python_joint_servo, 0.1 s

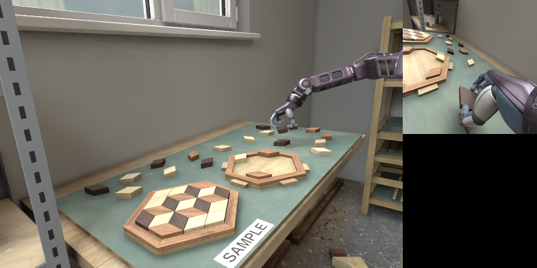R joints 98 97 -114 99 119 -39 -10, 414 -399 84, 0 43 -90, 100 2 1, 21, tips 14 16 91, 14 61 92, 5 38 53, -8 36 47, -18 35 43. Torso joints 590. Base. Camera 536 667 359, 18 -95 -26, -98 -18 -5
arm.servo_j([1.717, 1.694, -1.985, 1.720, 2.078, -0.673, -0.167])
arm.gripper.move(0.021)
arm.move_thumb(0.014, 0.016, 0.091)
arm.move_index(0.014, 0.061, 0.092)
arm.move_middle(0.005, 0.038, 0.053)
arm.move_ring(-0.008, 0.036, 0.047)
arm.move_little(-0.018, 0.035, 0.043)
torso.move(0.590)
base.move(0.000, 0.000, 0.000)

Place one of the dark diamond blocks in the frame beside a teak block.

arm.servo_j([1.702, 1.579, -1.990, 1.749, 2.205, -0.754, -0.378])
arm.gripper.move(0.006)
arm.move_thumb(0.014, 0.022, 0.089)
arm.move_index(0.015, 0.053, 0.089)
arm.move_ring(-0.008, 0.036, 0.048)
